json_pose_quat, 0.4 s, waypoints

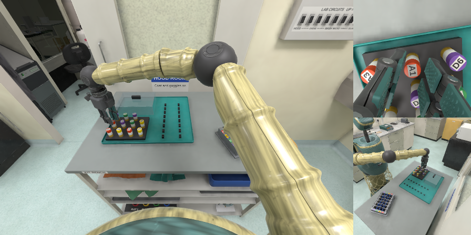R 582 448 84, 0 0 -100, 97 -25 0, 29. Head 11 42. Camera 133 15 554, 73 14 -66, 19 -98 0
{"arm": {"position": [0.582, 0.448, 0.084], "rotation": [0.001, -0.792, -0.611, 0.001], "gripper": 0.029}, "head": [0.187, 0.726]}

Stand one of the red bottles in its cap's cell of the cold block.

{"arm": {"position": [0.582, 0.449, 0.072]}, "head": [0.188, 0.726]}
